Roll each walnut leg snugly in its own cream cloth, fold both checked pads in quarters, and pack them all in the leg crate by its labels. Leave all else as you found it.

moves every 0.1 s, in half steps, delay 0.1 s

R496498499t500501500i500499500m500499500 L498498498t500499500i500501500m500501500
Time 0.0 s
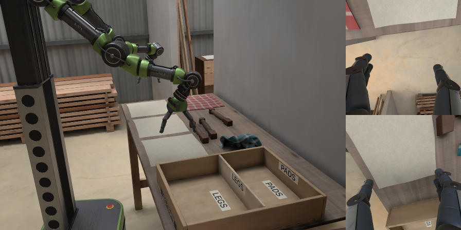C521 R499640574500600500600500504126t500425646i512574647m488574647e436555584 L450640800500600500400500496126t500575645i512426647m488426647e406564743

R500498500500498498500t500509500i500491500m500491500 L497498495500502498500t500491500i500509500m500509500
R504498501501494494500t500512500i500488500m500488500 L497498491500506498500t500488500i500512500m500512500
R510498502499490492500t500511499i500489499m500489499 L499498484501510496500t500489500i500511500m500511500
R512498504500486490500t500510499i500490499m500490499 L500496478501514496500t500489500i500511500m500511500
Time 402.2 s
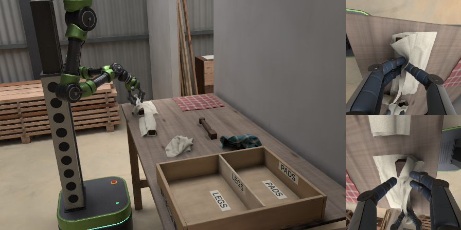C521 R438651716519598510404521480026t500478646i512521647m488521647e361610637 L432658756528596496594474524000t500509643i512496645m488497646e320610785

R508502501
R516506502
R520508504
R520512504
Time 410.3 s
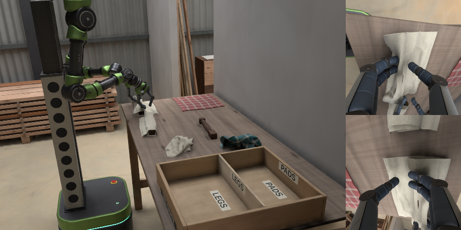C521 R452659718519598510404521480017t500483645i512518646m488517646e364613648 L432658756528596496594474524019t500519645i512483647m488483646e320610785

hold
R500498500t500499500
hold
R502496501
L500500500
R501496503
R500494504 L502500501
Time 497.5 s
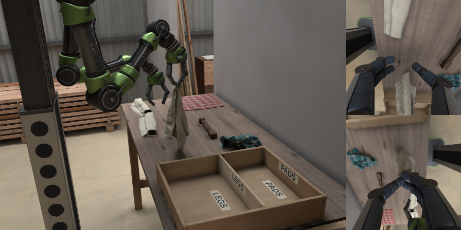C521 R500587572500600500403500474000t500495646i512505647m488503646e433583521 L475624626504599484596500527036t500527646i512474647m488474646e372581614

hold
hold
hold
hold
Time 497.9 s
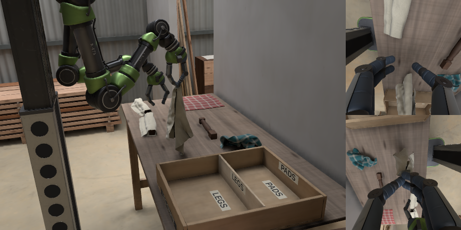C521 R500586572500600500403500474000t500495646i512505647m488503646e433583521 L475624626504599484596500527036t500527646i512474647m488474646e372581614

hold
hold
hold
hold
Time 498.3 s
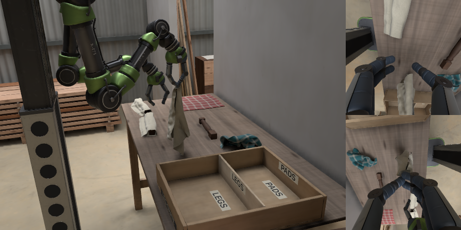C521 R500586572500600500403500474000t500495646i512505647m488503646e433583521 L475624626504599484596500527036t500527646i512474647m488474646e372581614

hold
hold
hold
hold
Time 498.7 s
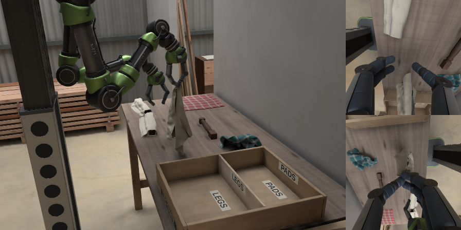C521 R500586572500600500403500474000t500495646i512505647m488503646e433583521 L475624626504599484596500527036t500527646i512474647m488474646e372581614

hold
hold
hold
hold
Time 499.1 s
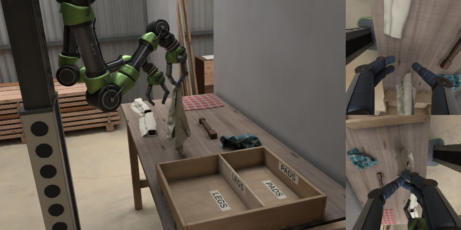C521 R500586572500600500403500474000t500495646i512505647m488503646e433583521 L475624626504599484596500527036t500527646i512474647m488474646e372581614

hold
hold
hold
hold
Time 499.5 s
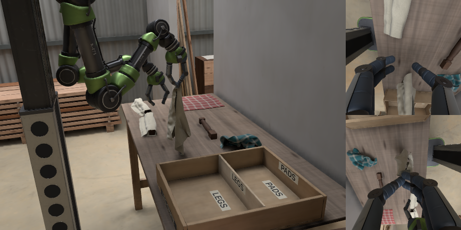C521 R500586572500600500403500474000t500495646i512505647m488503646e433583521 L475624626504599484596500527036t500527646i512474647m488474646e372581614

hold
hold
hold
hold
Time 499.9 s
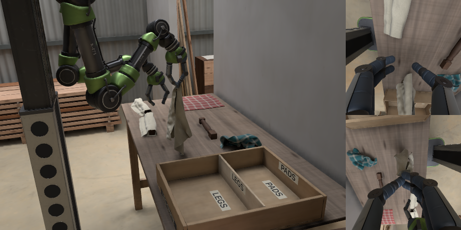C521 R500586572500600500403500474000t500495646i512505647m488503646e433583521 L475624626504599484596500527036t500527646i512474647m488474646e372581614

hold
hold
hold
hold
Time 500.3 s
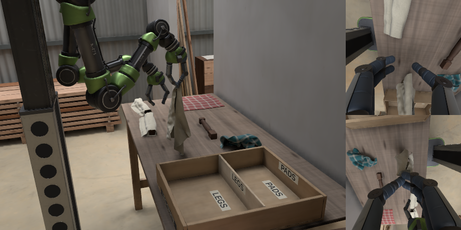C521 R500586572500600500403500474000t500495646i512505647m488503646e433583521 L475624626504599484596500527036t500527646i512474647m488474646e372581614

hold
hold
hold
hold
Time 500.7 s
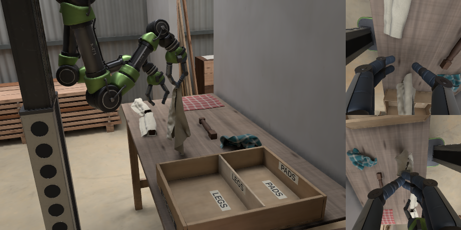C521 R500586572500600500403500474000t500495646i512505647m488503646e433583521 L475624626504599484596500527036t500527646i512474647m488474646e372581614

hold
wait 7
R499496502500502500500
R501494507500504500500 L496500499500498500500
R503490514500506500500 L496498500503496499500
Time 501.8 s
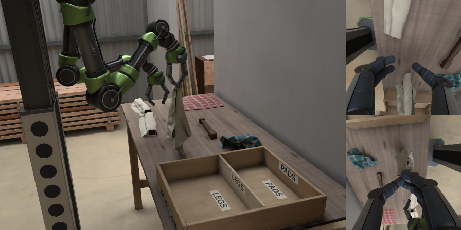C521 R500586572500600500403500474000t500495646i512505647m488503646e433583521 L475624626504599484596500527036t500527646i512474647m488474646e372581614

R506488522500508500500 L495498502503494499500
R508486529500512500500 L495498502502492501500
R511486537500514500500 L494498504502492501500
R511484541500516500500 L494498504504490501500
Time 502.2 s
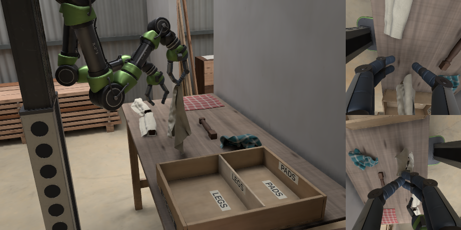C521 R502585575500600500402500479000t500495646i512505647m488503646e436582524 L475624626505599485596500529036t500527646i512474647m488474646e371581614

R511486543500516500500 L494498504504490501500
R509486542500516500500 L494498504504490501500
R510488541500516500500 L494498504502490501500
R509490542501516498500 L494498504502490501500
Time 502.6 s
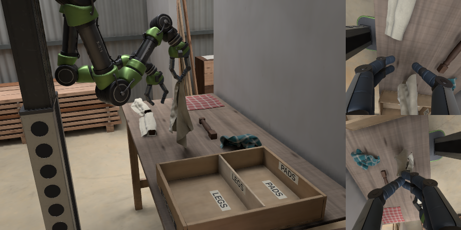C521 R504583583500600500401500488000t500495646i512505647m488503646e441580531 L474624627505599487594500535036t500527646i512474647m488474646e370581615

R509494542501518498500 L493498506504490501500
R509496542501518498500 L493498506504490501500
R509498542500520500500 L494498504504490501500
R507498542500520500500 L494498504503490499500
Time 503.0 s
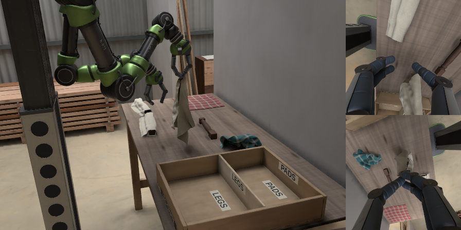C521 R506581590500600500400500498000t500495646i512505647m488503646e444578537 L473624628505599489592500540036t500527646i512474647m488474646e370581615

R506498543502522501500 L492498503503490499500
R506500543502522501500 L492498503504492501500
R504500543500522500500 L492498503504492501500
R503502540500518500500 L495498502504492501500
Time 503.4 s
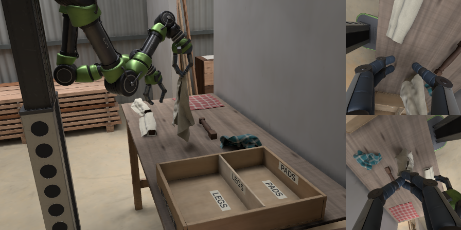C521 R507581597500600500401500510000t500495646i512505647m488503646e447575543 L472624629505599490589500545036t500527646i512474647m488474646e369581615

R502502533501516498500 L495498502502492501500
R503502525501512498500 L496498500502494501500
R500500517501510498500 L496500500
hold
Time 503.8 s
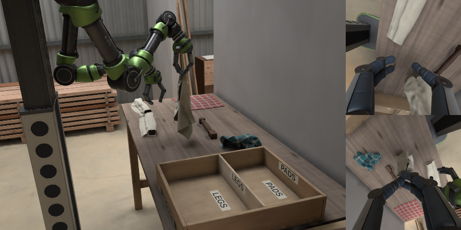C521 R508582604500600500402500520000t500495646i512505647m488503646e448573548 L472624630505600492587500549036t500527646i512474647m488474646e369581615

R499498502 L498500499500498500500
hold
L499498497
hold
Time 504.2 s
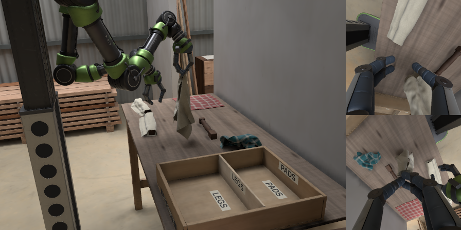C521 R508582605501600500403501522000t500495646i512505647m488503646e449572549 L472624630505600492586500550036t500527646i512474647m488474646e369581615

hold
hold
hold
hold
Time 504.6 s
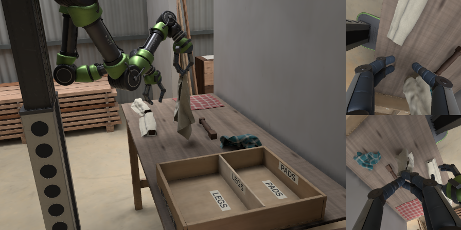C521 R508582605501600500403501522000t500495646i512505647m488503646e449572549 L472624630505600492586500550036t500527646i512474647m488474646e369581615

R497498497
hold
hold
R496504494
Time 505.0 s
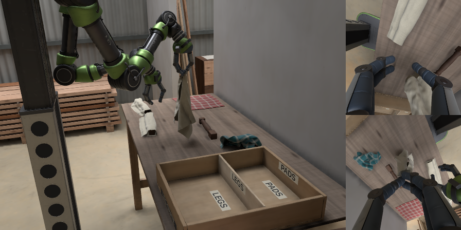C521 R508582605501600500403501522000t500495646i512505647m488503646e449572549 L472624630505600492586500550036t500527646i512474647m488474646e369581615

R495510491499502502500
R494518487499504502500
R494524483500504500500
R493530480500506500500
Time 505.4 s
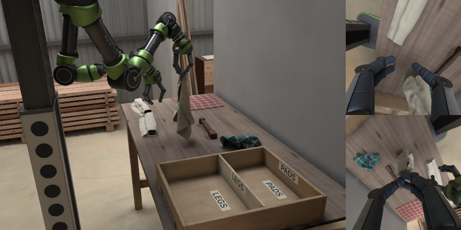C521 R508584604500600500403500523000t500495646i512505647m488503646e448573548 L472624630505600492586500550036t500527646i512474647m488474646e369581615

R491536475500506500500
R489544470500508500500
R486548466500510500500
R483554461500510500500
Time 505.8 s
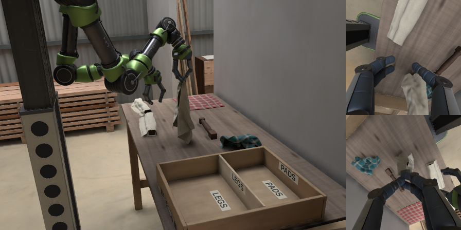C521 R507590601500600500404500527000t500495646i512505647m488503646e446575544 L472624630505600492586500550036t500527646i512474647m488474646e369581615

R482556458501510498500
R482558454
R480558453500506500500
R479556451
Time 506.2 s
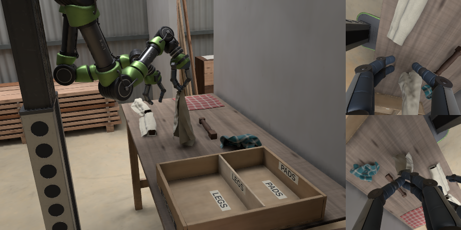C521 R504599594500600500405500532000t500495646i512505647m488503646e441579536 L472624630505600492586500550036t500527646i512474647m488474646e369581615

R479556451
R478554448500502500500
R476554447
R477552445500502500500
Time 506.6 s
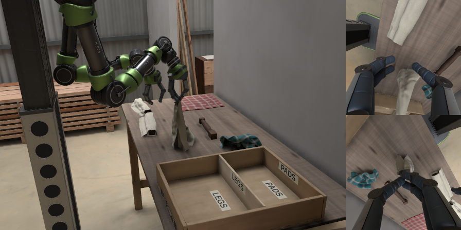C521 R501609586500600500406500534000t500495646i512505647m488503646e435582528 L472624630505600492586500550036t500527646i512474647m488474646e369581615

R475552445
R475552445500502500500
R475552445500502500500
R475550445
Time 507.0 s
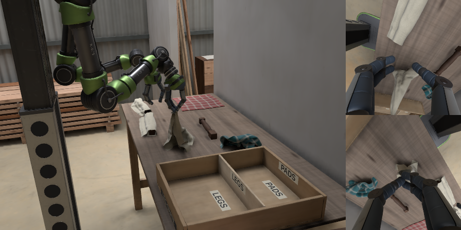C521 R497618577500600500406500534000t500495646i512505647m488503646e428584519 L472624630505600492586500550036t500527646i512474647m488474646e369581615

R475548445500502500500
R473546444
R474546442
R474546442
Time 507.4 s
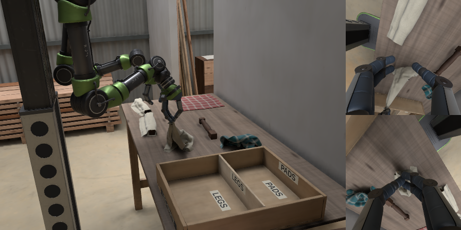C521 R493626568500600500407500536000t500495646i512505647m488503646e421584510 L472624630505600492586500550036t500527646i512474647m488474646e369581615

R474544442
R474544442
R472542441
R472542441
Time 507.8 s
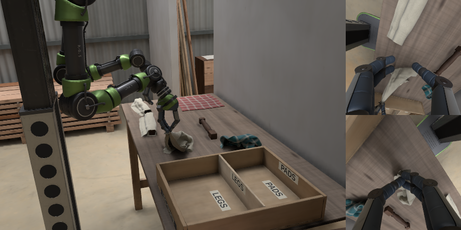C521 R489634559500600500407500536000t500495646i512505647m488503646e414583502 L472624630505600492586500550036t500527646i512474647m488474646e369581615

R472542441
R471540443
R472536446
R477532450
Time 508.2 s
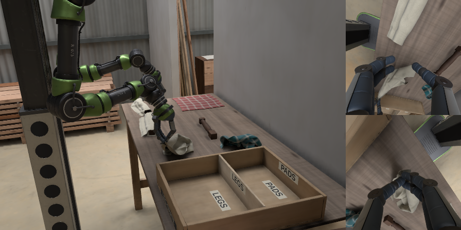C521 R485641549500600500407500536000t500495646i512505647m488503646e406581496 L472624630505600492586500550036t500527646i512474647m488474646e369581615

R479526455
R483522463
R484518470
R488514476
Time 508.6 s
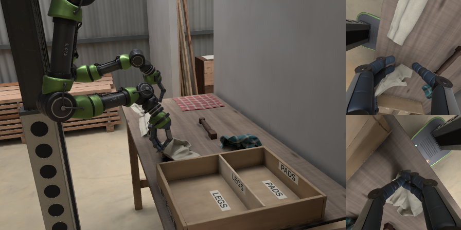C521 R481646541500600500407500536000t500495646i512505647m488503646e400579492 L472624630505600492586500550036t500527646i512474647m488474646e369581615

R490512481
hold
hold
R499500497
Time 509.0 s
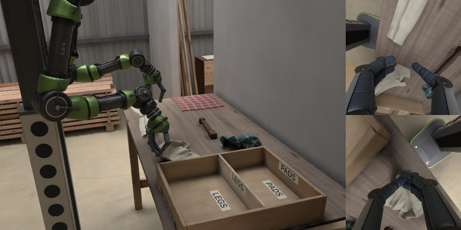C521 R480648538500600500407500536000t500495646i512505647m488503646e397578491 L472624630505600492586500550036t500527646i512474647m488474646e369581615

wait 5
R499500502
hold
hold
hold
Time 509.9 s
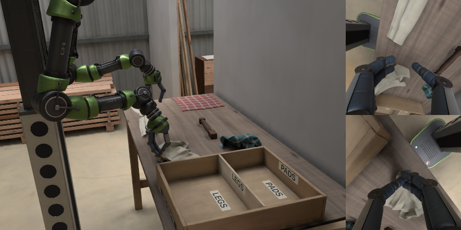C521 R480648538500600500407500536000t500495646i512505647m488503646e397578491 L472624630505600492586500550036t500527646i512474647m488474646e369581615

hold
hold
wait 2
L502502494t500497500i500503500m500503500
L507504488t500496499i500503499m500502500
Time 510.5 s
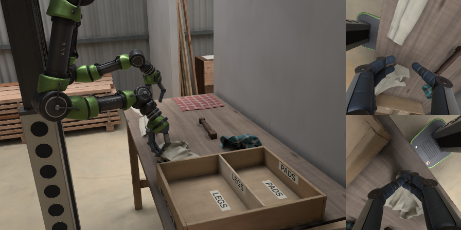C521 R480648538500600500407500536000t500495646i512505647m488503646e397578491 L472624630505600492586500550036t500527646i512474647m488474646e369581615

L515508478502500501500t500498500i500502500m500503500
L523512470t500498500i500503500
L531516461502502501500t500495499i500505499m500504499
L536520452t500500501i500500499m500501500
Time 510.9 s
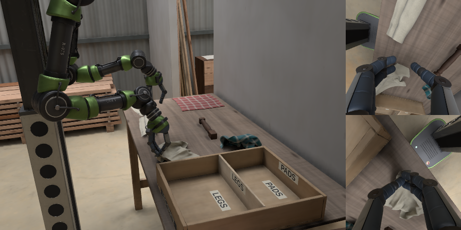C521 R480648538500600500407500536000t500495646i512505647m488503646e397578491 L474625627504600493586500550030t500524645i512477647m488477646e371581617

L540524443502502501500t500501500i500498500
L544528438m500499501
L547530432t500501500
L547532431502500501500
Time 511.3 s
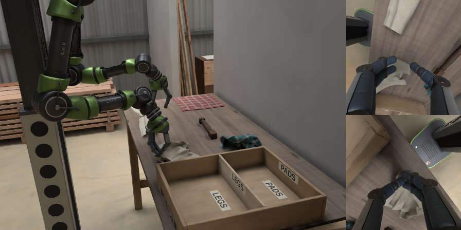C521 R480648538500600500407500536000t500495646i512505647m488503646e397578491 L481629618504600494587500549029t500523645i512477646m488478646e378583620

L547532431
L545532430502502501500
L544532429502502501500
L544532429
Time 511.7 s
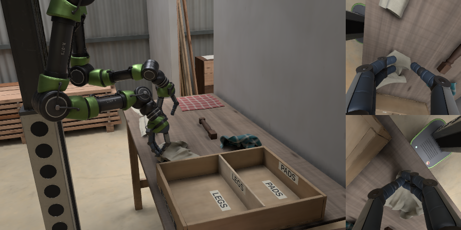C521 R480648538500600500407500536000t500495646i512505647m488503646e397578491 L489634607503600495587500549030t500524645i512477646m488477647e388584620

L542532427502500501500
L543532425502500501500
L544532423502500501500
L544532423502500501500
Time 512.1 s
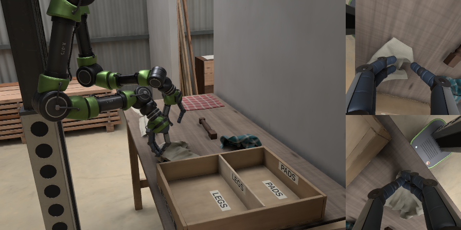C521 R480648538500600500407500536000t500495646i512505647m488503646e397578491 L496640595502600497587500549030t500524645i512477646m488477647e398584617

L542534422502500501500
L540534423502500501500
L538538427502500501500
L534540432502500501500
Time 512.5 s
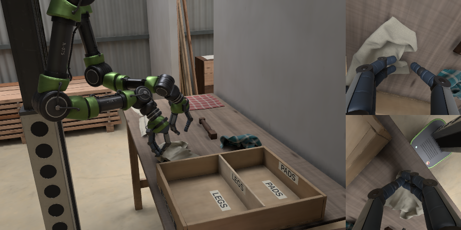C521 R480648538500600500407500536000t500495646i512505647m488503646e397578491 L504646582501600498587500549030t500524645i512477646m488477647e410583611

L532544437502500501500
L527548444502500501500
L523554453
L518556462
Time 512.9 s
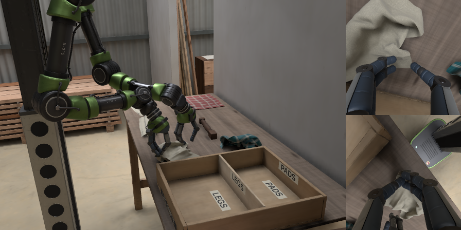C521 R480648538500600500407500536000t500495646i512505647m488503646e397578491 L510654571500600500587500549030t500524645i512477646m488477647e421579604

L512554475
L506548485
L500538494
L498528499
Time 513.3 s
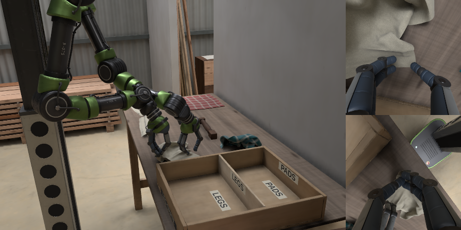C521 R480648537500600500407500536000t500495646i512505647m488503646e397578491 L513663565500600500587500549030t500524645i512477646m488477647e428576598

L497516501
L497508501
hold
hold
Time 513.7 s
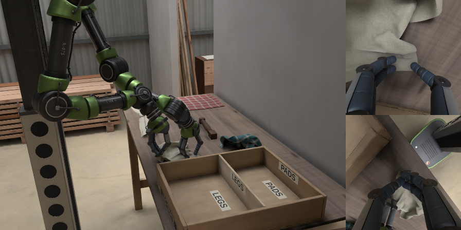C521 R480648537500600500407500536000t500495646i512505647m488503646e397578491 L513667565500600500587500549030t500524645i512477646m488477647e430574597

hold
hold
hold
L499498504
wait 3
R502500505501496498500
R505502509501490498500
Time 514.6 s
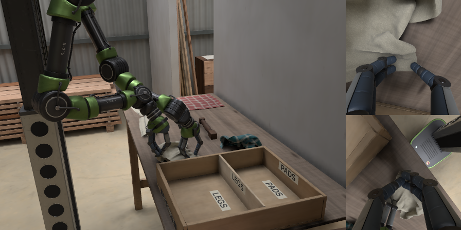C521 R480648537500600500407500536000t500495646i512505647m488503646e397578491 L513667565500600500587500549030t500524645i512477646m488477647e430575597

R510504513500484500500
R513506516500482500500
R515508517500480500500
R515508517500480500500
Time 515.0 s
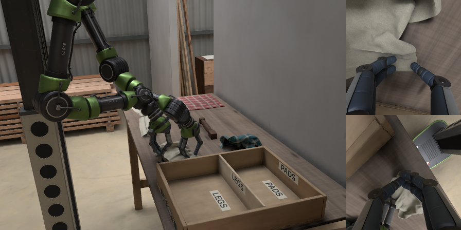C521 R482649539500600500404500529000t500495646i512505647m488503646e398579492 L513667565500600500587500549030t500524645i512477646m488477647e430575597

R514508514500480500500
R510506513500484500500
R505502509501490498500
R502500505501494498500
